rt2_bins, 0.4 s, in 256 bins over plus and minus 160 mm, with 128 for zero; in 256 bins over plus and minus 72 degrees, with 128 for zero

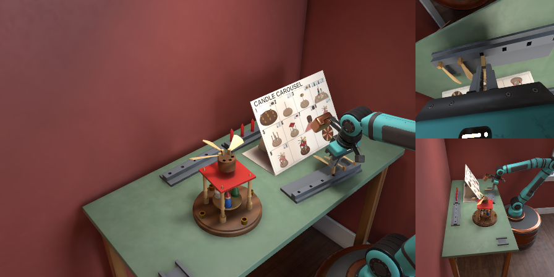R 359 -48 81, 28 -7 -96, 20 98 -1, 8. Camera -178 1022 961, 63 -55 -56, -68 -74 -4

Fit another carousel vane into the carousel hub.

0 150 181 169 122 141 174 255
